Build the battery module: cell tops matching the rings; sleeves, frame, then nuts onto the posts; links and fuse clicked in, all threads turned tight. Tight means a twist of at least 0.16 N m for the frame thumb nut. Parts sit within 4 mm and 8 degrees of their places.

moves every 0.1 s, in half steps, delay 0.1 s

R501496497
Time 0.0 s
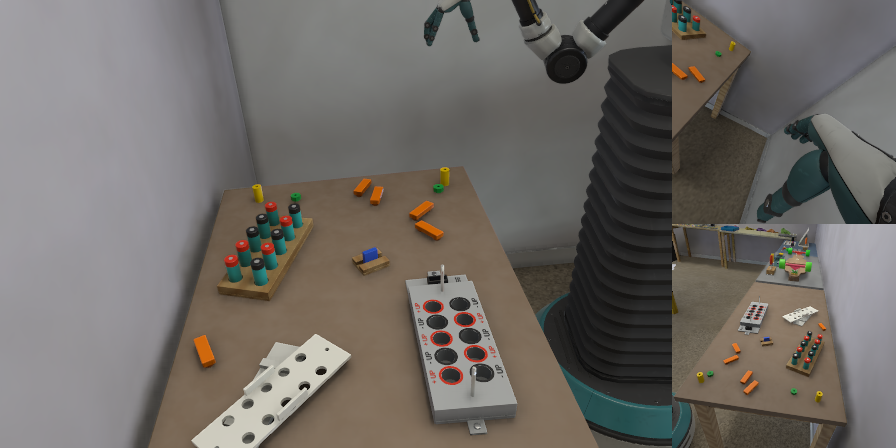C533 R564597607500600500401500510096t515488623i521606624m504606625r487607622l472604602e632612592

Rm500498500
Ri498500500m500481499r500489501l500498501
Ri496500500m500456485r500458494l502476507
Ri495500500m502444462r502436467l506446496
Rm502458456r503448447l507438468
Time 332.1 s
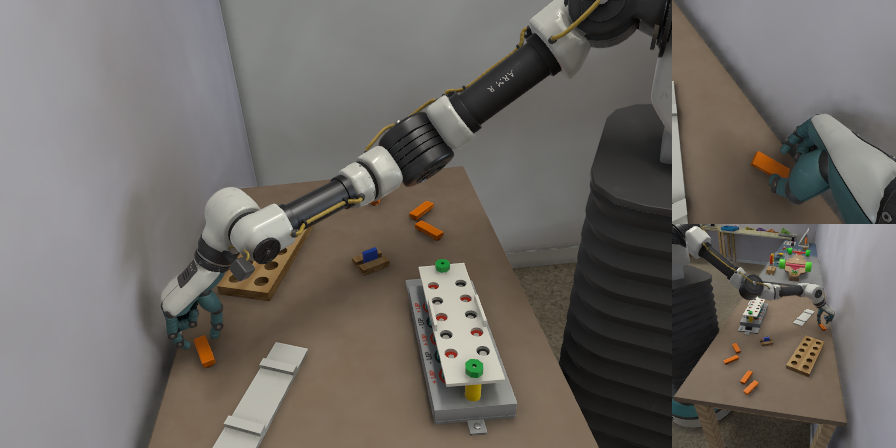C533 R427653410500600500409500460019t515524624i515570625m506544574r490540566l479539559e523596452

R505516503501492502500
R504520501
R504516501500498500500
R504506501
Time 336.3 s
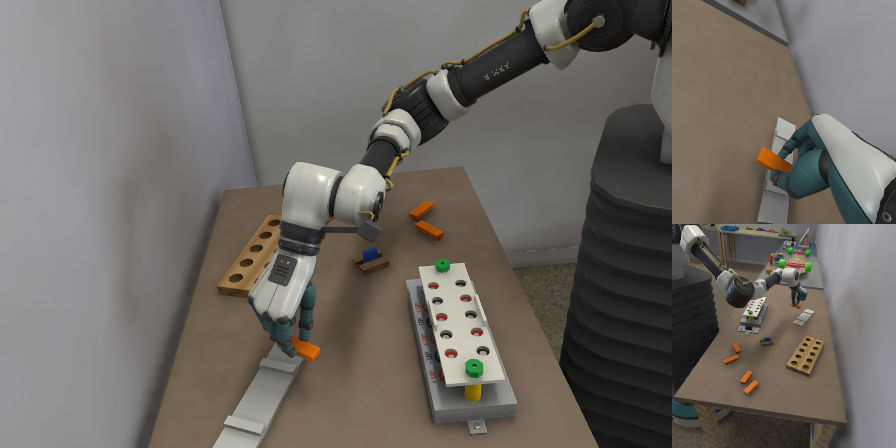C533 R473638389499600500451500413008t515530624i515561626m506545563r490542556l478541551e526592479

R604462452499460498500
R602464453500462500500
R595466455500466500500
R574472464499474498500
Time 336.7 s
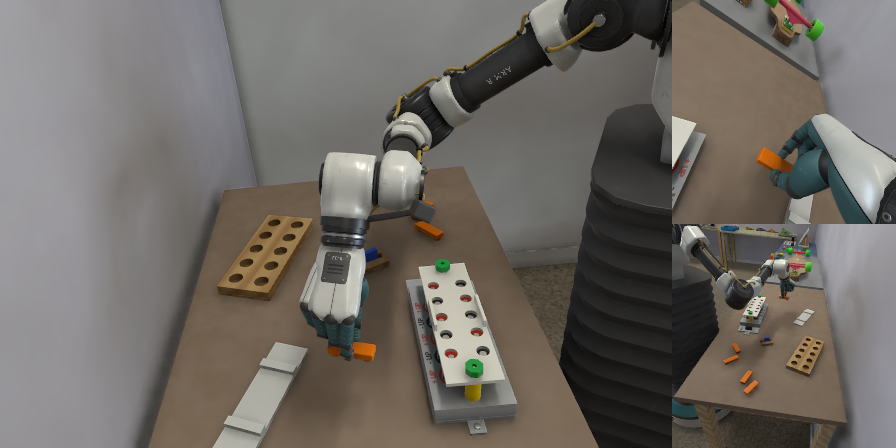C533 R493632380499600500475500403008t515530624i515561626m506545563r490542556l478541551e528595477

R549480476499482498500
R524488488499490498500
R510494497500496500500
hold
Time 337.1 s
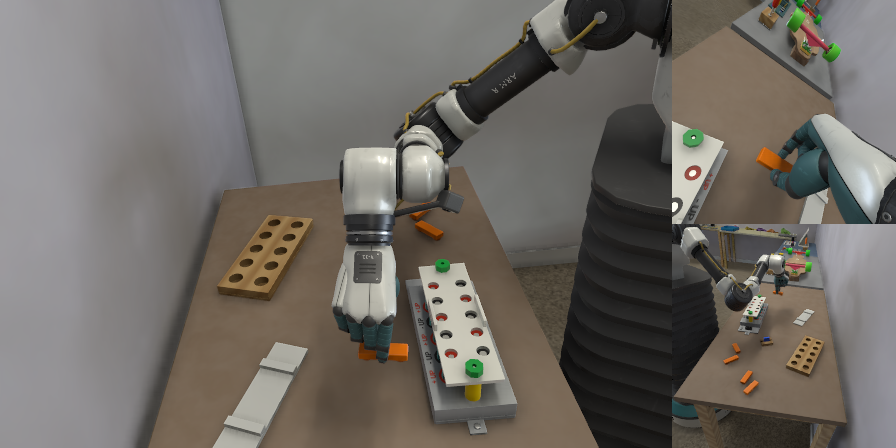C533 R502629375500600500486500401008t515530624i515561626m506545563r490542556l478541551e531601472

R502498499
hold
hold
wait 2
R501498497
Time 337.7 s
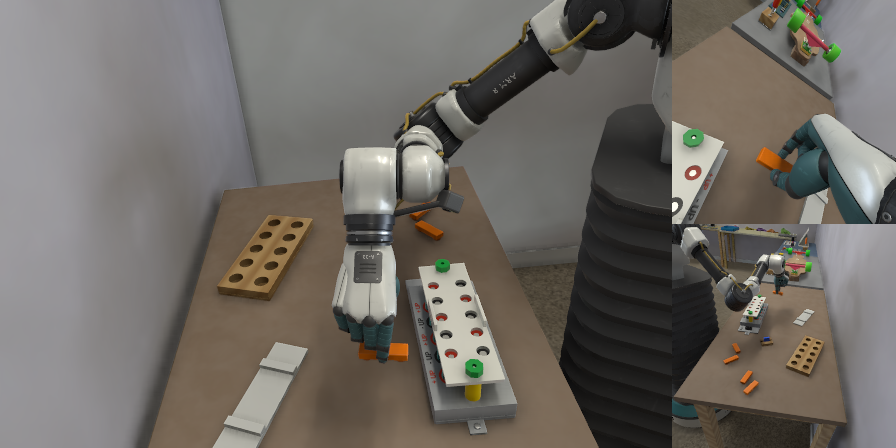C533 R502629375500600500486500401008t515530624i515561626m506545563r490542556l478541551e531601472

R501500497
hold
hold
hold
B497500502
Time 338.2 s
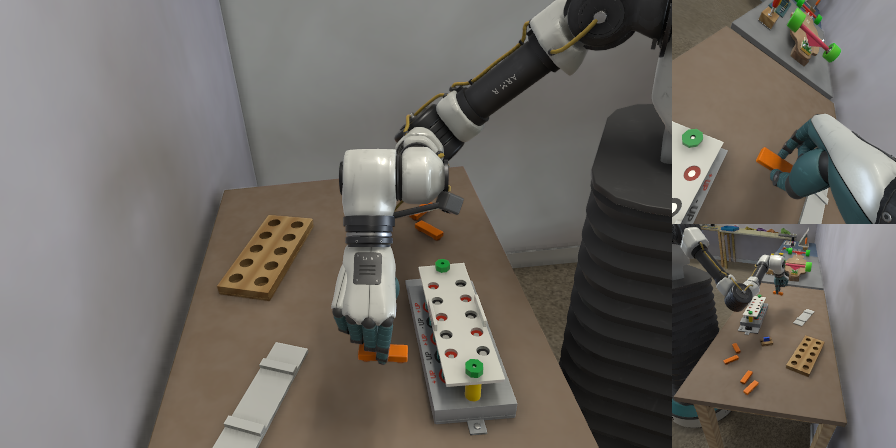C533 R502629375500600500486500401008t515530624i515561626m506545563r490542556l478541551e531601472

B487499506
B473498512
B459497519
B447496524
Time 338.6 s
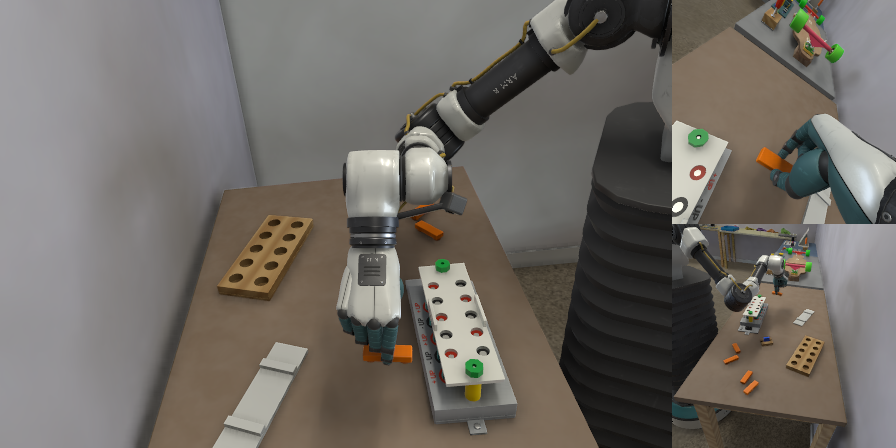C533 R504630376500600501488501401008t515530624i515561626m506545563r490542556l478541551e532601475

R505492509 B440495527
B437494529
B438494529
B443495527
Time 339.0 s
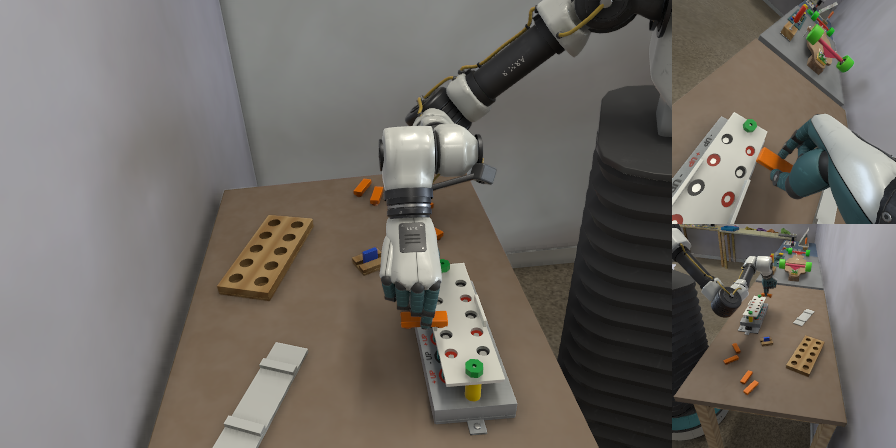C533 R519629391500600500495500400008t515530624i515561626m506545563r490542556l478541551e538601490

B451496523
B462497518
B475498512
hold
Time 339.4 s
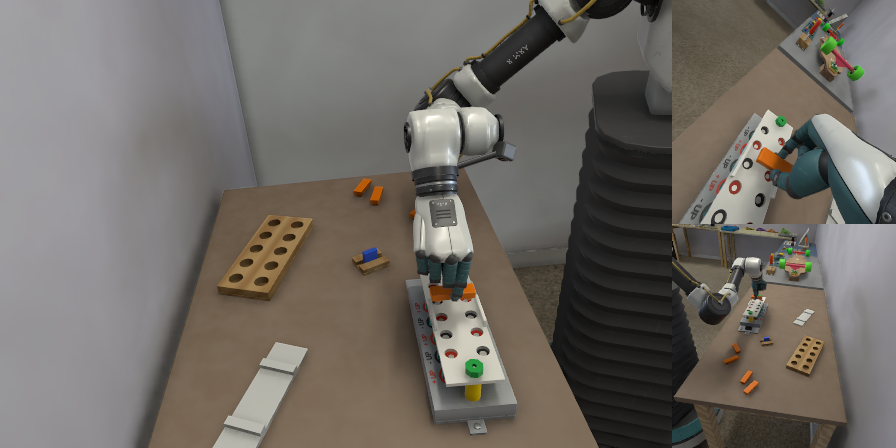C533 R530629403500600500502500400008t515530624i515561626m506545563r490542556l478541551e543602502

hold
hold
R501510489 B499500501
R502518493
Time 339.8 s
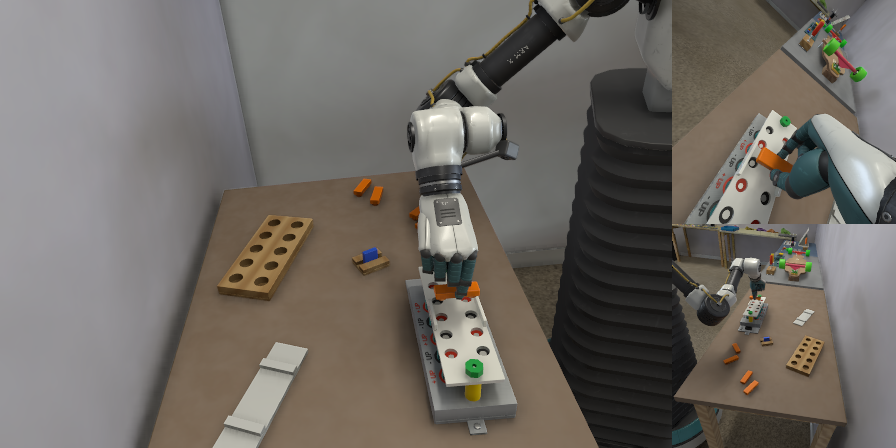C533 R531629403500600500503500400008t515530624i515561626m506545563r490542556l478541551e544602503

R501526496500500500500
R501526497
R501520496
hold
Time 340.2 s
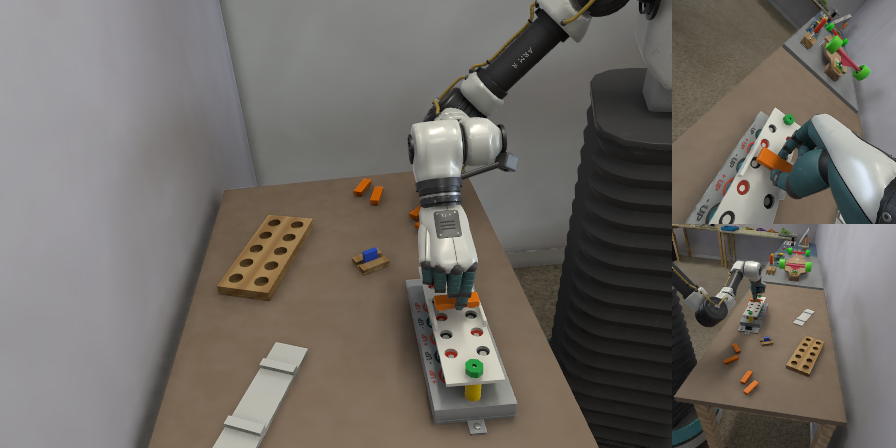C533 R531634402500600500503500400008t515530624i515561626m506545563r490542556l478541551e548607501

hold
hold
hold
hold
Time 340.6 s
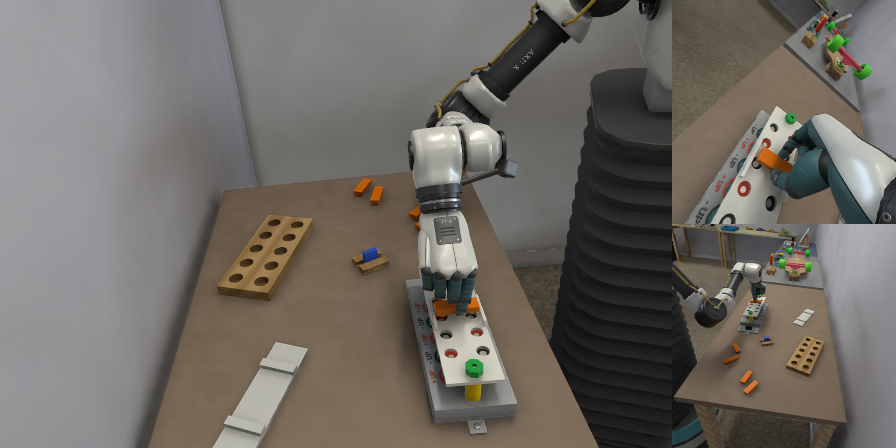C533 R531635402500600500503500400008t515530624i515561626m506545563r490542556l478541551e549607500

hold
R503496501
hold
hold
hold
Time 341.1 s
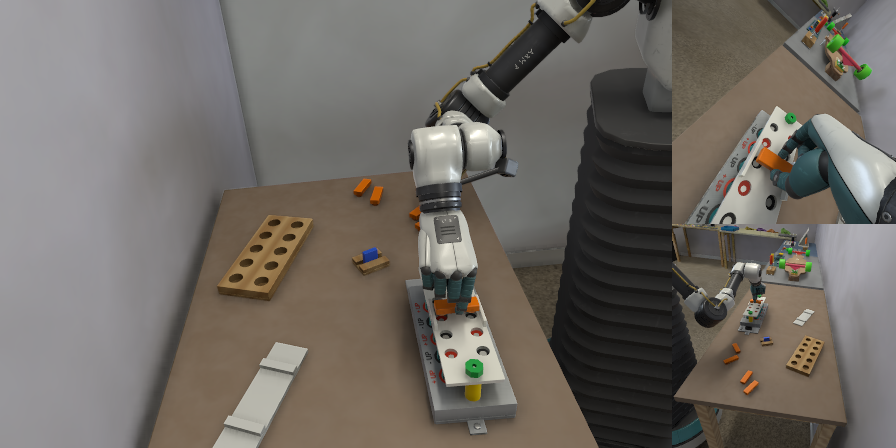C533 R531635402500600500503500400008t515530624i515561626m506545563r490542556l478541551e549607501

R503500503
R504502505
R504506505
R503510501
R502512499
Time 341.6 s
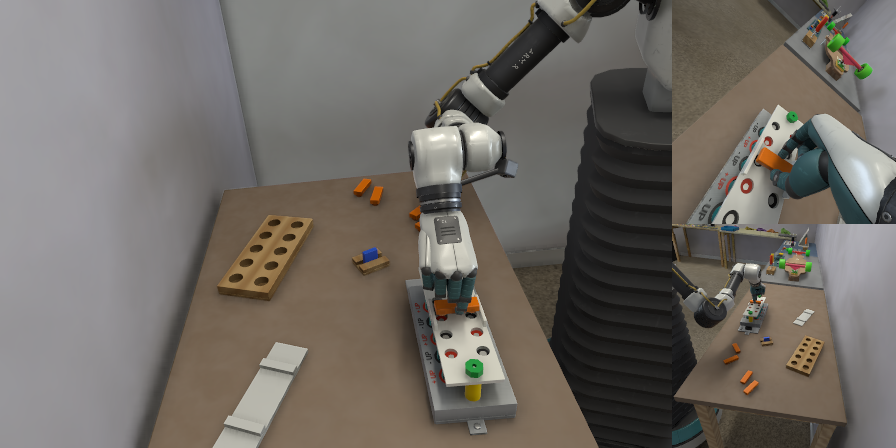C533 R531636403500600500503500400008t515530624i515561626m506545563r490542556l478541551e548607502

R502512499
R502506499
hold
hold
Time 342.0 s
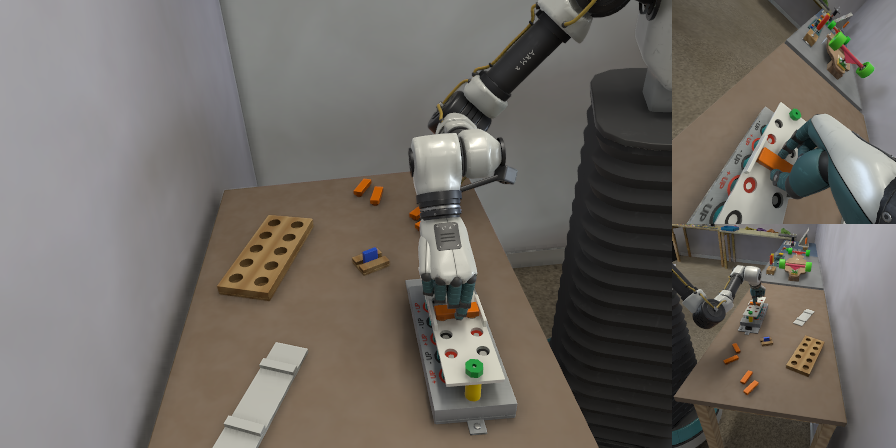C533 R531639403500600500503500400008t515530624i515561626m506545563r490542556l478541551e550608502

hold
R503498501
R503500501t502513496i502486495r500501499
Rt501504499i501495499
Rt500499500i500501500r500499500
R502498499t500497500i500503500r500499500
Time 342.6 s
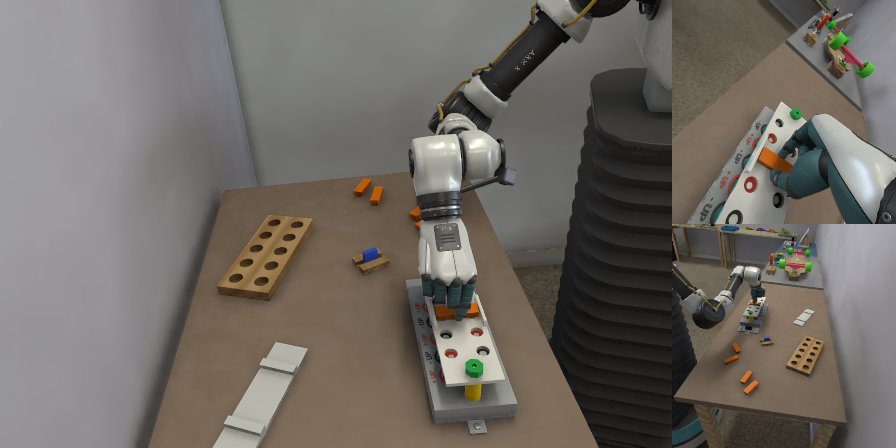C533 R531639403500600500503500400009t515530624i515561626m506545563r490542556l478541551e550608502

Rt500495500i500505500
Rt500494500i500508500m500499505r500499502l500500503
Rt500497500i500506500m500499504r500499506l500499503
Ri500503500m500499508r500499505l501498506
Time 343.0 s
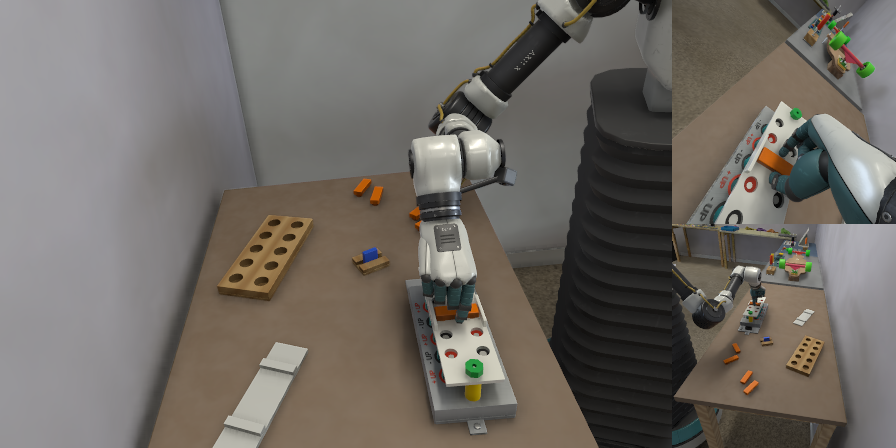C533 R531639403500600500503500400016t515525625i515567626m506545563r490541557l478541552e550608502

R502496499t500501500m500499507
R503486501m500500506r500500502l500500503
R503476503t500506500i500493500m500500504r500500504l500500503
R503478503r500500504
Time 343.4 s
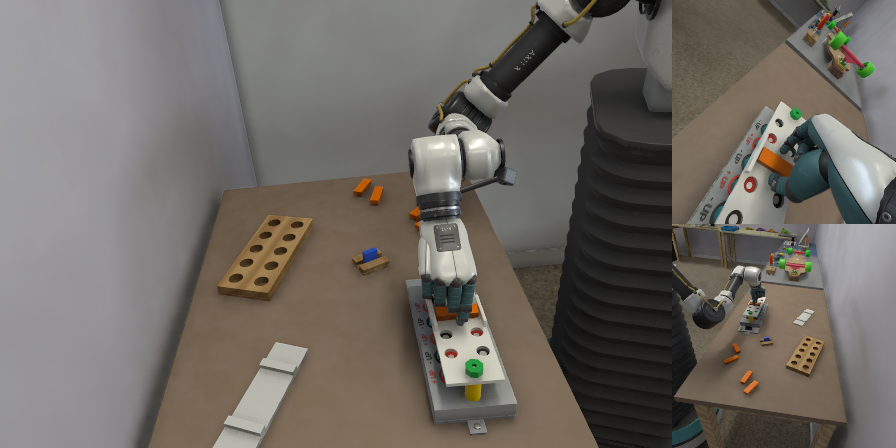C533 R531639403500600500503500400018t515524624i515570626m506543572r490540562l479540557e550608502

Rt500505500i500493500
Rt500505500i501493500
Ri501493500
Rt499504500
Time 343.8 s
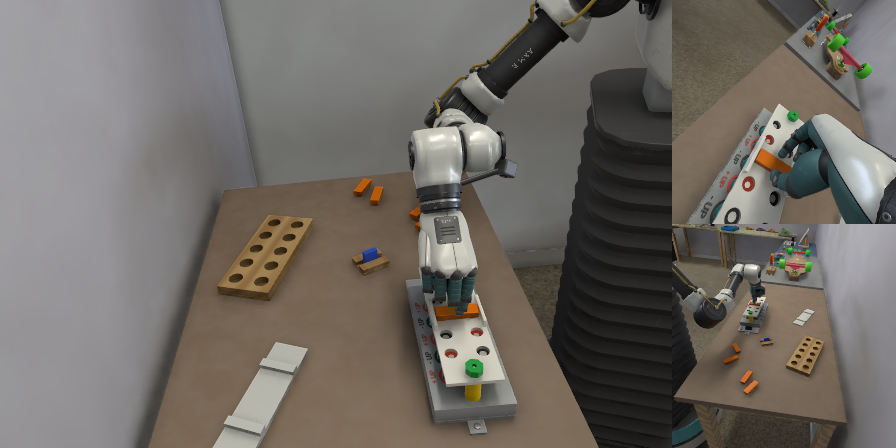C533 R531636403500600500503500400008t515530625i516562626m507543574r490540566l479539560e548606503

Rt500505500
Rt500505500
R502498499t500503499i500496499
R502504499t500502500i500499500
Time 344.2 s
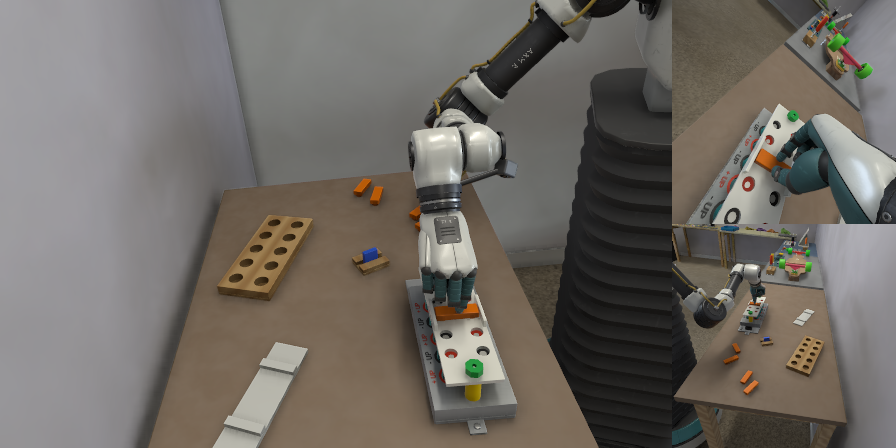C533 R531637403500600500503500400000t515536625i516557626m507543574r490540566l479539560e548606503

R502510499
R503516501
R503520501
R503526503
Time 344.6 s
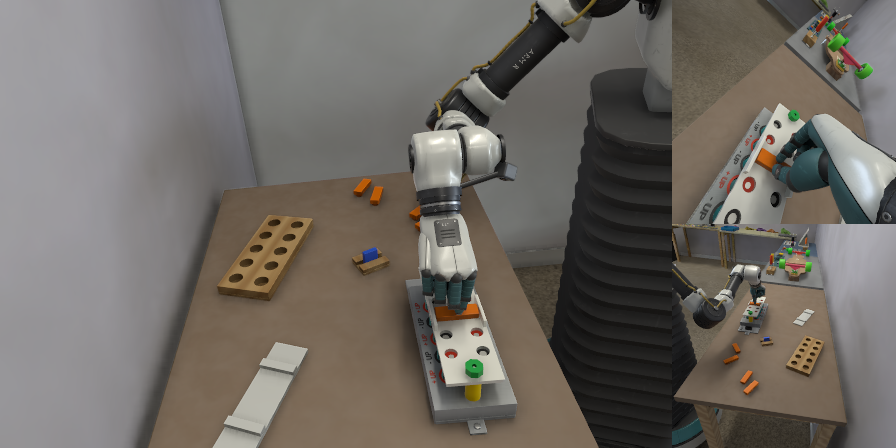C533 R531638403500600500503500400000t515537625i517554626m507543574r490540566l479539560e549607502

R501530504i499503500
R502532506i499504500
R502532506t500502499i499505501
Rt500503499i499506501
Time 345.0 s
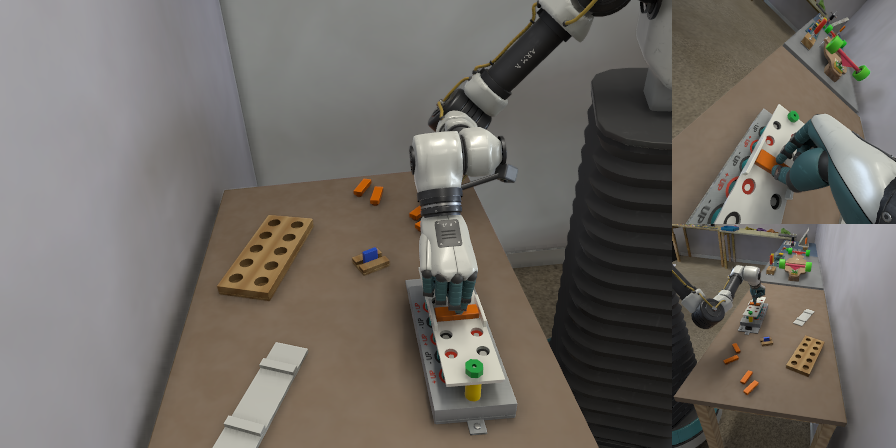C533 R531638403499600498503498400000t515536625i517553624m507543574r490540566l479539560e550608502

Ri499506502
Rt500506499i499502501
Rt501510497i501496499m500500498r500500498l500500498
Rt501516495i501491497m500500497r500500497
R502524506t502517494i502490496m500500497l501500497
R502510506t501516495i501491497m500500497r500500497
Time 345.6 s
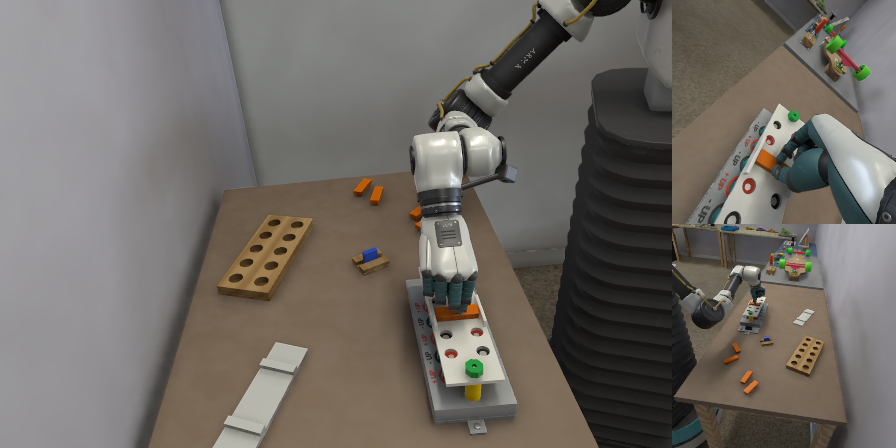C533 R531638403499600498503498400000t515536625i517553624m507544572r490540564l478540558e550608502

R501500504t501514495i501492497m500500497r500500497l501501498
R502490499t501511496i501496499m500500497l501500498
R502488499t501508497i500498499l500500499
R504488499t500499499i499506501m500500502r500500502l501500501
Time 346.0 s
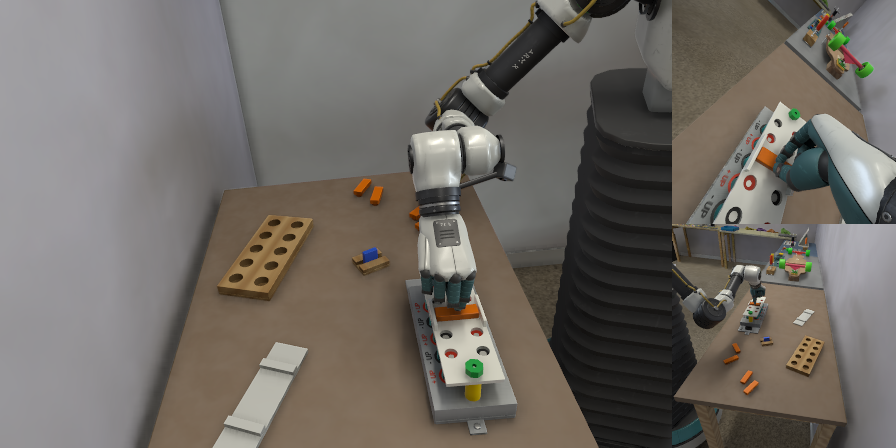C533 R531638404500600500503500400000t515541624i517551623m507544569r490540561l479540555e549607503

Rt500488501i498514502m500500505r500501504l500499504
Rt500484501i498517502m500500505r500500504
Rr500500503l500500502
Rr500500502l500500501
